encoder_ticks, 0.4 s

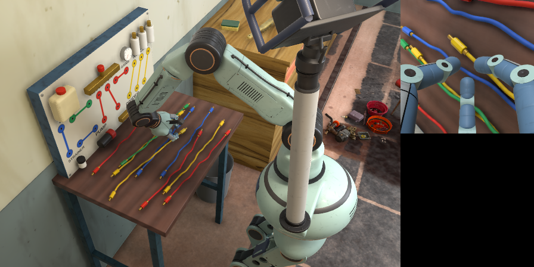R joints -14 42 98 -42 61 -34, 456 -26 892, -13 -61 -78, 17 76 -62, 19, tips 0 -17 147, 15 9 146, -15 9 146. Torso joints 289. Base. Camera -132 911 1948, 32 -64 -70, -89 -45 1
1890,2521,3167,1572,2740,1666,19,0,-17,147,15,9,146,-15,9,146,289,0,0,2048

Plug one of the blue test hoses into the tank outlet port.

1894,2524,3170,1572,2732,1674,19,0,-17,147,15,9,146,-16,9,147,289,0,0,2048
